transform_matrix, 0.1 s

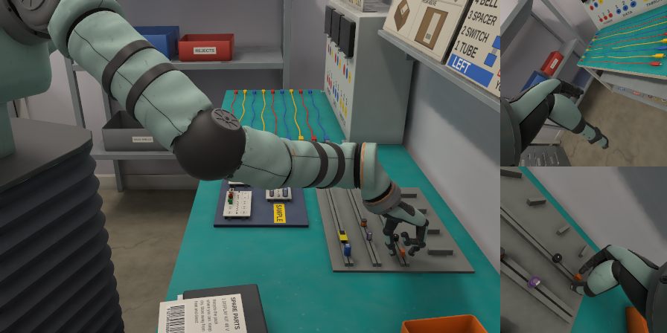R 238 -729 26, 0 0 -100, 35 -94 0, 11, tips 13 23 105, 13 56 105, 6 37 62. L 554 82 256, 0 0 -100, -100 0 0, 81, tips 13 10 103, 18 -89 104, 3 -89 105. Base. Camera -488 -741 511, 83 36 -42, 39 -92 -2
right matrix: 0.935 0.354 0.004 0.238 0.354 -0.935 0.002 -0.729 0.004 0.000 -1.000 0.026; gripper: 0.011; thumb: 0.013 0.023 0.105; index: 0.013 0.056 0.105; middle: 0.006 0.037 0.062
left matrix: 0.001 -1.000 -0.003 0.554 -1.000 -0.001 0.002 0.082 -0.002 0.003 -1.000 0.256; gripper: 0.081; thumb: 0.013 0.010 0.103; index: 0.018 -0.089 0.104; middle: 0.003 -0.089 0.105
base: 0.000 0.000 0.000

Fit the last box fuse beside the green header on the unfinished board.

right matrix: 0.935 0.354 0.004 0.239 0.354 -0.935 0.002 -0.729 0.004 0.000 -1.000 0.026; gripper: 0.004; thumb: 0.013 0.029 0.105; index: 0.013 0.051 0.105
left matrix: 0.001 -1.000 -0.002 0.554 -1.000 -0.001 0.002 0.082 -0.002 0.002 -1.000 0.256
